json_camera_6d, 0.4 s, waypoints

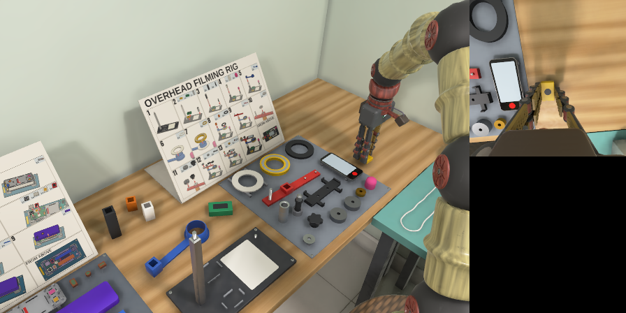R 401 -12 1210, 0 76 65, 78 -40 48, 29. Base. Camera 795, 0 -77 -64
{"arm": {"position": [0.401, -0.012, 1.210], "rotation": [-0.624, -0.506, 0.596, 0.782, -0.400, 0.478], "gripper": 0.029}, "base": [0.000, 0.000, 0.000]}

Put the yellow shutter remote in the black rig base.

{"arm": {"position": [0.361, -0.024, 1.139], "rotation": [-0.553, -0.537, 0.637, 0.833, -0.354, 0.425], "gripper": 0.020}, "base": [0.000, 0.000, 0.000]}
